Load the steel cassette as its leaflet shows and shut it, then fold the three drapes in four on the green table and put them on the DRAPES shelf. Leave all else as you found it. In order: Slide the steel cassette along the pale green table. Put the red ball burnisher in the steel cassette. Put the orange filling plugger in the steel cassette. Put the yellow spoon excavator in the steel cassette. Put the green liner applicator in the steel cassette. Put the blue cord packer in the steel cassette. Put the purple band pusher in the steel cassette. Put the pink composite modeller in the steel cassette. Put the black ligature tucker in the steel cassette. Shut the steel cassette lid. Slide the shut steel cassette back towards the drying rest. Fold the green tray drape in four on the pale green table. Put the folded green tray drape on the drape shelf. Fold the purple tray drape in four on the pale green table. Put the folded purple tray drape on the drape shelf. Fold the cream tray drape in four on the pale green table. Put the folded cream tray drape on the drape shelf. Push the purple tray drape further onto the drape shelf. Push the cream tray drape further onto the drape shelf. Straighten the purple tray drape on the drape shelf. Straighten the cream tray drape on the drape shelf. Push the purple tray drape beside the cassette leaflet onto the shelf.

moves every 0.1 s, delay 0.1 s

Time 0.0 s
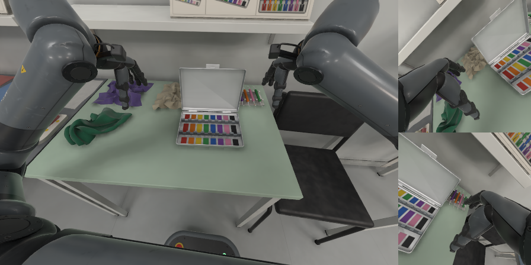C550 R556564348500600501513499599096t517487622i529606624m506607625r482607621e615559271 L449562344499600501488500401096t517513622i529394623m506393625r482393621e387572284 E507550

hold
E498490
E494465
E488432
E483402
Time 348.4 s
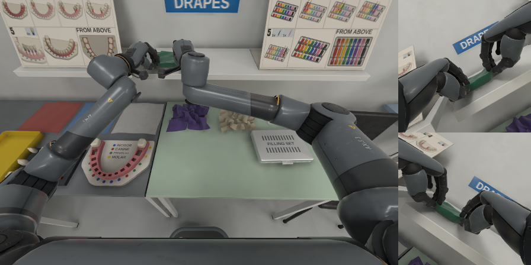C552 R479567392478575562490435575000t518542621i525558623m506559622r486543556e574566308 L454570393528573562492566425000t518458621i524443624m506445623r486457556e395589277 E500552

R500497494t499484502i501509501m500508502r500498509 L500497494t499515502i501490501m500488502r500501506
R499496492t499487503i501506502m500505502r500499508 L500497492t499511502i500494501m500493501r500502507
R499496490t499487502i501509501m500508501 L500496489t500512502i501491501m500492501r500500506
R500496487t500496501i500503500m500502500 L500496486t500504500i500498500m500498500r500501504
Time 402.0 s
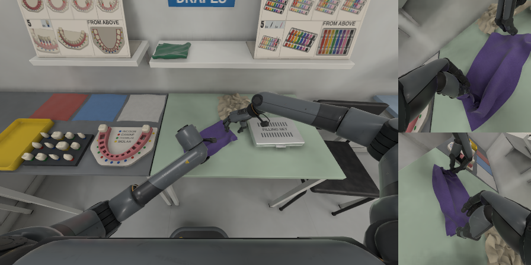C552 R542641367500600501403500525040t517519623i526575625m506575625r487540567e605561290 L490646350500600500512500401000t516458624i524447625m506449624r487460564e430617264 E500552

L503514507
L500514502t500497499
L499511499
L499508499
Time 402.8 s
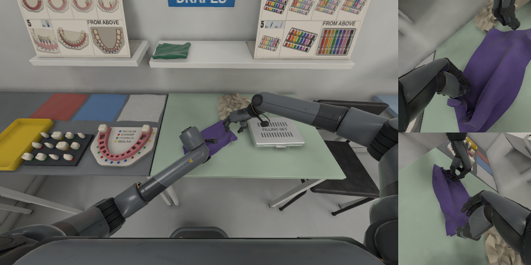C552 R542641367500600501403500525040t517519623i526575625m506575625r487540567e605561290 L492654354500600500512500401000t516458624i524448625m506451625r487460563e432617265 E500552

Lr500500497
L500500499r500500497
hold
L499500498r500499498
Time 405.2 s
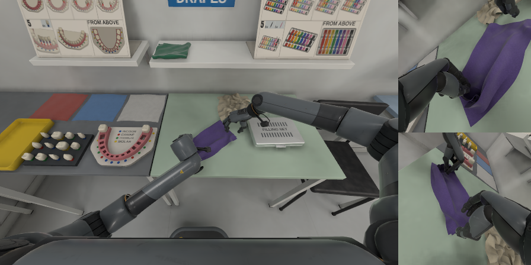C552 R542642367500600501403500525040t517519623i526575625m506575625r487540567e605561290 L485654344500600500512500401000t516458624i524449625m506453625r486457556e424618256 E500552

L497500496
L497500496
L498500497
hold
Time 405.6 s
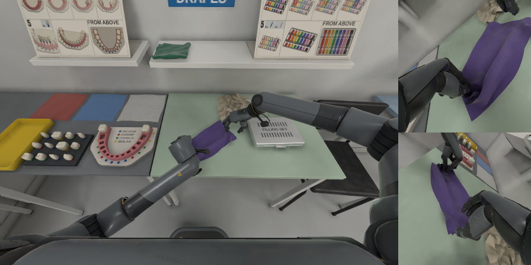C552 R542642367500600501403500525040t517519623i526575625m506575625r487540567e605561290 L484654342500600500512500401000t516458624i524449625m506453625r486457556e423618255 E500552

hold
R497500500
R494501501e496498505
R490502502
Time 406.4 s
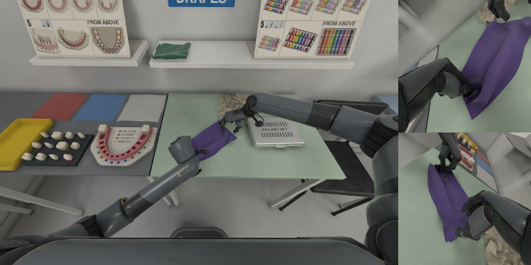C552 R536642368500600501403500525040t517519623i526575625m506575625r487540567e602561293 L484654342500600500512500401000t516458624i524449625m506453625r486457556e423618254 E500552

R479503504
R479503504
R480504504
R480503504e487502509
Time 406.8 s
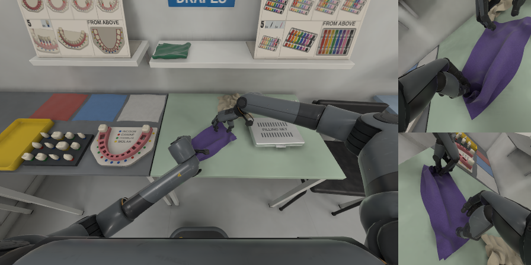C552 R527644370500600500403500525040t517518623i526575625m506575625r487540567e596564297 L484654342500600500512500401000t516458624i524449625m506453625r486457556e423618254 E500552

R480503504e486500510
R480506503
R483508503
R489511502
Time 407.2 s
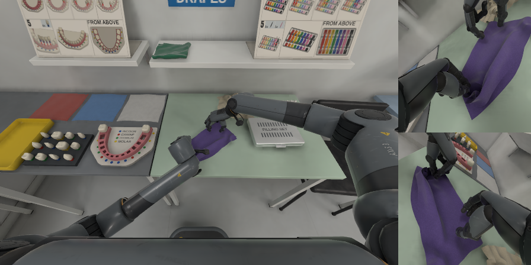C552 R518646372500600500403500525040t517518623i526575625m506575625r487540567e590565301 L484654342500600500512500401000t516458624i524449625m506453625r486457556e423618254 E500552

R495512501
R498511500
R500507500
R500504499
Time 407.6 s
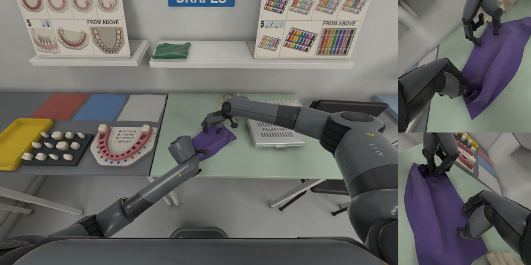C552 R515651372500600500403500525040t517518623i526575625m506575625r487540567e587568302 L484654342500600500512500401000t516458624i524449625m506453625r486457556e423618254 E500552

hold
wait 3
R500500500
R500501500
R500502500
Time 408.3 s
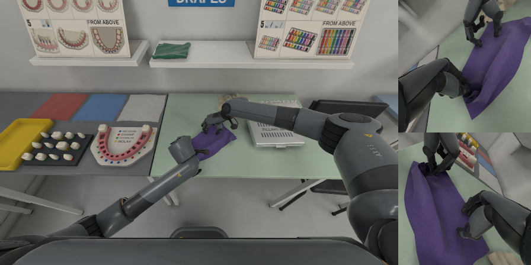C552 R515652372500600500403500525040t517518623i526575625m506575625r487540567e587568302 L484654342500600500512500401000t516458624i524449625m506453625r486457556e423618254 E500552

R500503500
R500503500
R500503500
R500503501500499500500
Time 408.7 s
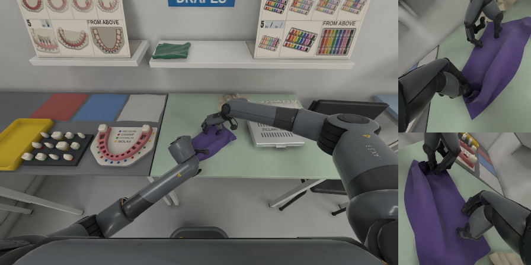C552 R515653372500600500403500525040t517518623i526575625m506575625r487540567e586569302 L484654342500600500512500401000t516458624i524449625m506453625r486457556e423618254 E500552

R500503500m500499500
R500503500
R500500500
Rt500501500
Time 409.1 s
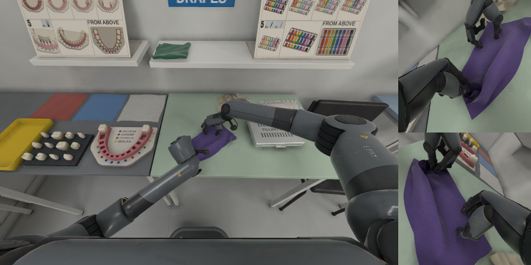C552 R515654373500600501403500524039t517518623i526574625m506574625r487540567e585570302 L484654342500600500512500401000t516458624i524449625m506453625r486457556e423618254 E500552

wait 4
Ri500501500
hold
R501501500m500501500
hold
L499500499
R500501500 L499500498
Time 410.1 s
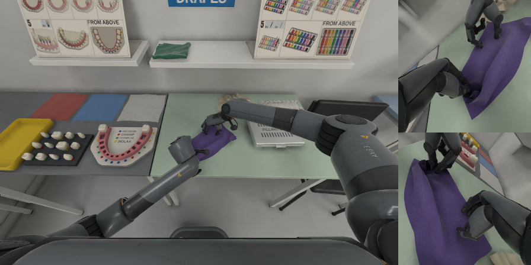C552 R515654372500600500403500524039t517519624i526575625m506575625r487540567e586570302 L484654342500600500512500401000t516458624i524449625m506453625r486457556e423618254 E500552

L498500497
L497500496
L496500494
L496500494
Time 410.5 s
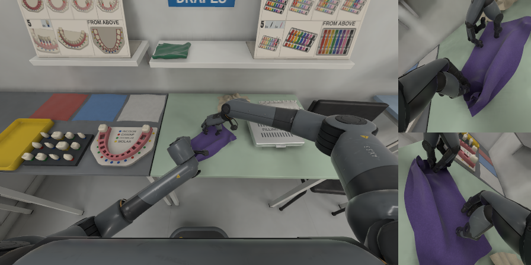C552 R515654372500600500403500524039t517519623i526575625m506575625r487540567e586570302 L483654340500600500512500401000t516458624i524449625m506453625r486457556e422618253 E500552

Rm500499500 L496500493
L496500493
L496500493
L495500493
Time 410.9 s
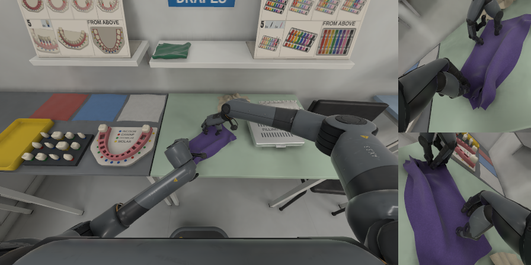C552 R515654372500600500403500524039t517519623i526575625m506575625r487540567e586570302 L481654337500600500512500401000t516458624i524449625m506453625r486457556e420618250 E500552

L496501494
L497500496
L498500497
L498500498
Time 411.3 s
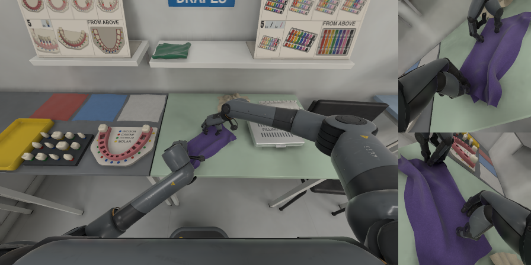C552 R515654372500600500403500524039t517519623i526575625m506575625r487540567e586570302 L479654335500600500511500401000t516458624i524449625m506453625r486457556e419618248 E500552

hold
hold
Ri500499500
L500500500
hold
hold
hold
hold
hold
Ri500501500
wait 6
Ri500500501
hold
Rm500501500
Ri500500499
Ri500500499m500501500
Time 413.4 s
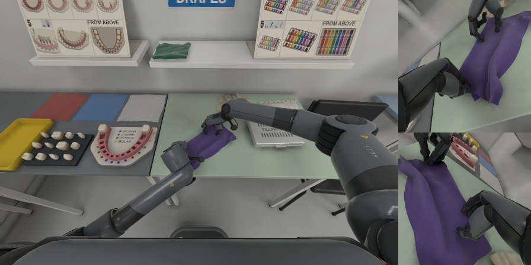C552 R515654372500600500403500524039t517519623i526574625m506575625r487540567e586570302 L479654334500600500511500401000t516458624i524449625m506453625r486457556e418618247 E500552

hold
Rm500499500
hold
hold
hold
hold
Rt500499500
hold
hold
hold
hold
Ri500500501m500500501
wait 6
Ri500501499m500501499
hold
hold
Rt500501500
hold
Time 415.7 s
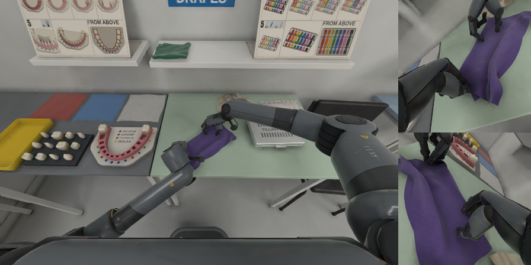C552 R515654372500600500403500524040t517519623i526575624m506575624r487540567e586570302 L479654334500600500511500401000t516458624i524449625m506453625r486457556e418618247 E500552

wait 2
Ri500499500 L500499500t502486495i499508497m500506496
Rm500499501 L500497500t502485495i499509497
Ri500499501 L500494500t502490496i500506498m500503497r500501502
L500493500t501495498i500502499m500499499r500501505
L500492500500498500500t501505500i501492501m500490501r500503507
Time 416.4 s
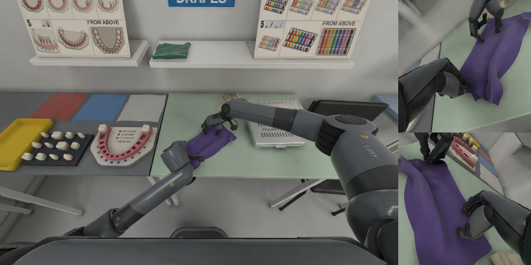C552 R515654372500600500403500524039t517519623i526575624m506575625r487540567e586570302 L479653334500600500511500401000t516458624i524450625m506453624r486458557e418618247 E500552

L500492500500495500500t501500500i500498500m500495501r500502507
L500495501500493500500t501505500i500498498m500492500r500500506
L500497501500492500500t501500500i500496500m500499500r500500504
Ri500501499 L499498501500491500500t500505500i501491501m500494500
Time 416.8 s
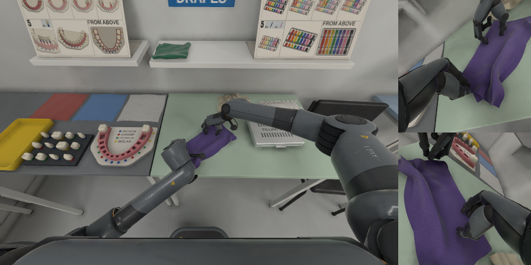C552 R515654372500600501403500524038t517519623i526574625m506574625r487540567e586570302 L479650334500600500518500402000t516461624i524449625m506446625r487460565e420619247 E500552

Rm500501500 L499498501500491500500t500501500i500495501m500499500
L500498501500493500500t500506500i501492500m500494500
L500499501500494500500t500501500i500499499m500499500
L500499501500495500500t500506500i501494500m500494500
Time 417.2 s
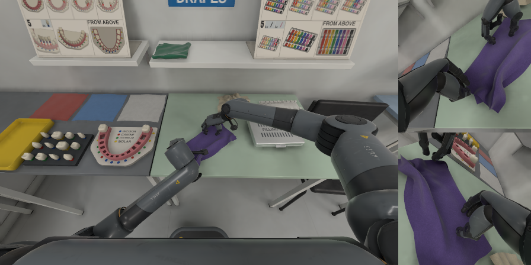C552 R515654372500600501403500524039t517519623i526575624m506574625r487540567e586570302 L478649335500600500530500405007t517465624i524442625m506442625r487460567e424620248 E500552

L499499500500497500500t500510500i501490500m500490500
Lt500515500i501485500m500485500
L500500500t500514500i501486500m500486500
hold
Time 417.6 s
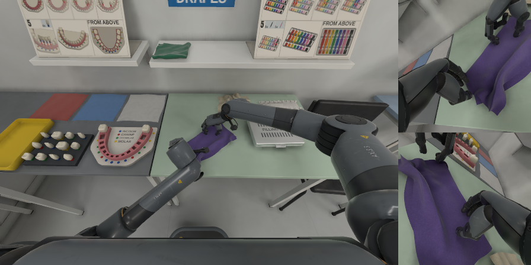C552 R515654372500600501403500524039t517519623i526575624m506575625r487540567e586570302 L478648335500600500535500406027t517475624i526431625m506431625r487460567e426620248 E500552

hold
hold
hold
L500502500t500501500
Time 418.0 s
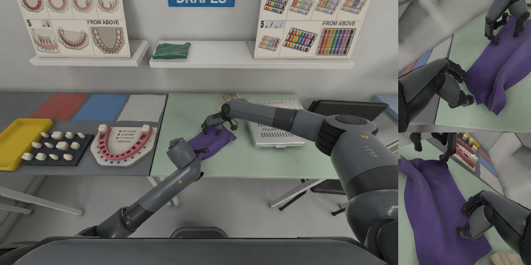C552 R515654372500600501403500524039t517519623i526575624m506575625r487540567e586570302 L478648335500600500535500406045t517484624i526422625m506422625r487460567e426620248 E500552

L500504500
L500505500e497499502
L499506500
L499507500
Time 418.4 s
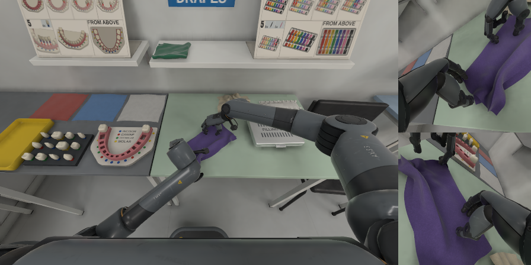C552 R515654372500600501403500524039t517519623i526575624m506575625r487540567e586570302 L478650335500600500534500406046t517484624i526422625m506422625r487460567e425620248 E500552

L499508499
L500506499
L500504500
hold
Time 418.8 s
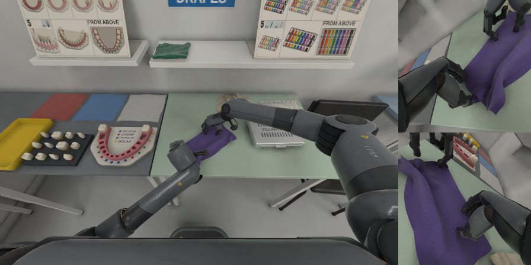C552 R515654372500600501403500524039t517519623i526575624m506575625r487540567e586570302 L478653334500600500534500406046t517484624i526422625m506422625r487460567e424620247 E500552

L500501500
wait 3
L499501500
hold
L500502500
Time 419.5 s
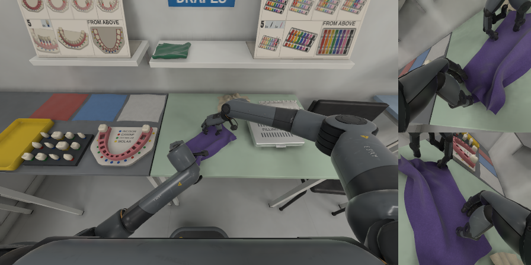C552 R515654372500600501403500524039t517519623i526575624m506575625r487540567e586570302 L478653334500600500534500406046t517484624i526422625m506422625r487460567e424620247 E500552

L500502500
L500502500
L500502500
hold
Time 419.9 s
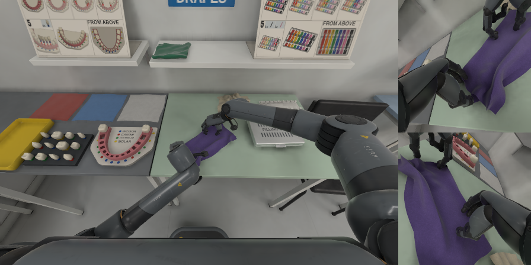C552 R515654372500600501403500524039t517519623i526575624m506575625r487540567e586570302 L478654334500600500534500406046t517484624i526422625m506422625r487460567e424620247 E500552

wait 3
L500501501
L500502501
L500502500
L500502500
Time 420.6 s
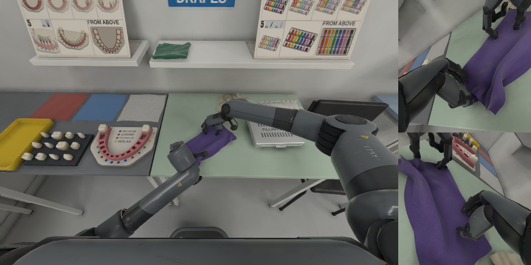C552 R515654372500600501403500524039t517519623i526575624m506575625r487540567e586570302 L478655335500600500534500406046t517484624i526422625m506422625r487460567e424620247 E500552

L500502500
L500502501t500503500i500497500m500497500
L499502502
L499502503t500505500i501494500m500496500
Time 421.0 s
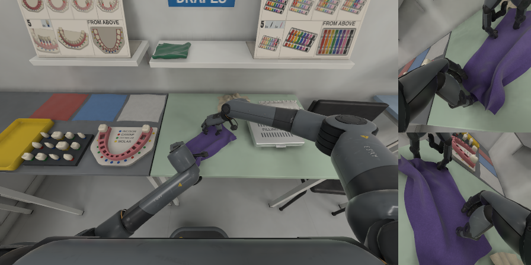C552 R515654373500600501403500524039t517519623i526575624m506575625r487540567e586570302 L478655335500600500534500406046t517485624i526422625m506421625r487460567e424620247 E500552

L499502503i501494500m500497500
Rm500500499 L499502502t500504500i501492500m500496500
L499502502t500503500i501492499m500496500
L498502503t500504500i501492499m500496500
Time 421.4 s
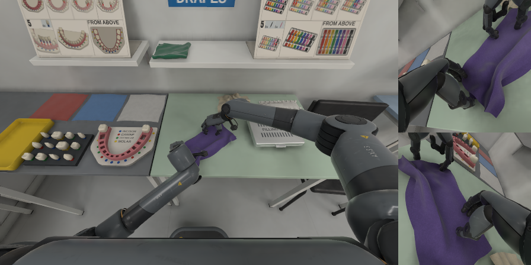C552 R515654373500600501403500524039t517519623i526575624m506575624r487540567e586570302 L477656336500600501534501406056t517490624i527417625m506417625r487460567e424620247 E500552

Rt500499500m500500501 L498502503t500504500i501493499m500496500
Ri500499501m500500501 L499502503t500505499i501493499m500493500
L499501503t500505500i500495500m500492500
L499502503t500505499i500496500m500490500
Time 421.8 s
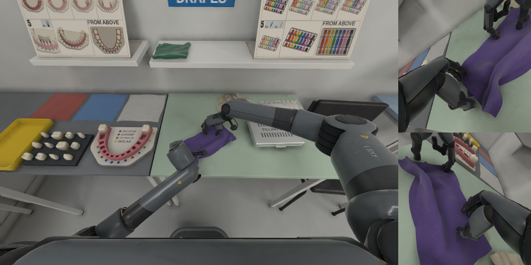C552 R515654373500600500403500524039t517519623i526575624m506575624r487540567e586570302 L477656337500600501534501406067t516494624i528408624m506414624r487460567e424620248 E500552

L499502503t500504500i500500501m500492500
L499502503i500502501m500493501
L499502502499500500500i500503501
hold
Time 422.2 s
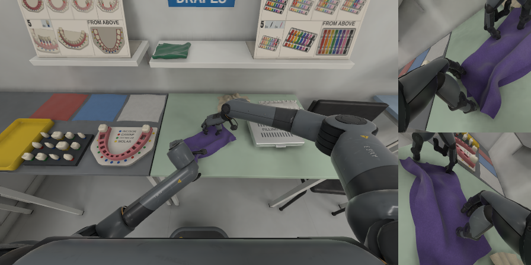C552 R515654373500600501403500524039t517519623i526574625m506575625r487540567e586570302 L477656338500600501535501406077t516499623i528405624m506406624r487460567e424620249 E500552

Li500502500
hold
Ri500500499 Lm500498500
hold
L499502500
hold
Lm500499501
Lm500500501
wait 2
L500498500i500500501m500501500
L499496500t501497500i500502500m500502500
